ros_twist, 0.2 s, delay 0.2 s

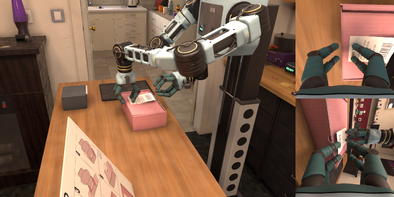R 330 18 113, 95 6 -31, 31 2 95, 16, tips 19 -17 131, 19 16 131, -19 16 131, -19 -16 131. L 480 32 86, -3 -1 -100, -100 -7 3, 31, tips 19 25 130, 19 -22 131, -19 -22 131, -19 24 129. Base. Camera 624 974 570, -22 -86 -45, -97 24 1

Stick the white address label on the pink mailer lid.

right_twist: {linear: {x: 0.152, y: -0.216, z: 0.027}, angular: {x: -0.01, y: 0.27, z: 0.01}}
right_gripper: {position: 0.016}
right_thumb: {thumb_x: 0.000, thumb_y: 0.000, thumb_z: 0.000}
right_index: {index_x: 0.000, index_y: 0.000, index_z: 0.000}
right_middle: {middle_x: 0.000, middle_y: 0.000, middle_z: 0.000}
right_ring: {ring_x: 0.000, ring_y: 0.000, ring_z: 0.000}
left_twist: {linear: {x: -0.011, y: -0.004, z: 0.076}, angular: {x: 0.00, y: 0.00, z: 0.00}}
left_gripper: {position: 0.026}
left_thumb: {thumb_x: 0.000, thumb_y: -0.015, thumb_z: -0.003}
left_index: {index_x: 0.000, index_y: 0.016, index_z: -0.007}
left_middle: {middle_x: 0.000, middle_y: 0.016, middle_z: -0.007}
left_ring: {ring_x: 0.000, ring_y: -0.016, ring_z: -0.003}
cmd_vel: {linear: {x: 0.000, y: 0.000}, angular: {z: 0.00}}
